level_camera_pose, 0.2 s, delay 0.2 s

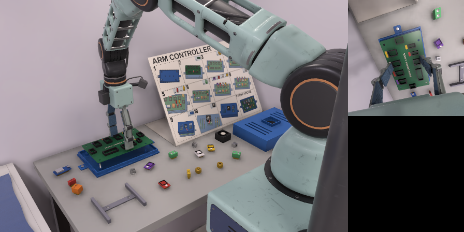R -172 540 931, 0 100 0, 59 0 -81, 88. Base. Camera 598, -1 45 89, 100 1 0
R457635483500600500559500419088 B500500500

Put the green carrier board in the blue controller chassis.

R457636483500600501559501419079
